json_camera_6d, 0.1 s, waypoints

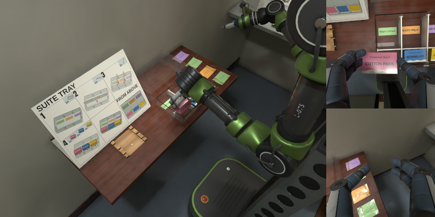R 331 -415 1188, -37 -14 92, 88 -36 30, 44, tips 0 -31 145, 12 30 147, -12 30 147. L 77 -36 1005, -28 40 87, 76 -47 46, 64, tips 0 40 145, 12 -38 146, -12 -43 147. Base. Camera 895, 2 -62 -79
{"right": {"position": [0.331, -0.415, 1.188], "rotation": [-0.288, -0.922, -0.260, 0.881, -0.361, 0.305], "gripper": 0.044, "thumb": [0.000, -0.031, 0.145], "index": [0.012, 0.030, 0.147], "middle": [-0.012, 0.030, 0.147]}, "left": {"position": [0.077, -0.036, 1.005], "rotation": [-0.592, -0.787, 0.173, 0.755, -0.468, 0.459], "gripper": 0.064, "thumb": [0.000, 0.040, 0.145], "index": [0.012, -0.038, 0.146], "middle": [-0.012, -0.043, 0.147]}, "base": [0.000, 0.000, 0.000]}

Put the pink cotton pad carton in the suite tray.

{"right": {"position": [0.331, -0.415, 1.188], "rotation": [-0.293, -0.920, -0.261, 0.877, -0.368, 0.310], "gripper": 0.043, "thumb": [0.000, -0.031, 0.145], "index": [0.012, 0.030, 0.147], "middle": [-0.012, 0.030, 0.147]}, "left": {"position": [0.097, -0.039, 1.046], "rotation": [-0.598, -0.785, 0.164, 0.752, -0.478, 0.454], "gripper": 0.049, "thumb": [0.000, 0.032, 0.145], "index": [0.012, -0.034, 0.146], "middle": [-0.012, -0.031, 0.146]}, "base": [0.000, 0.000, 0.000]}
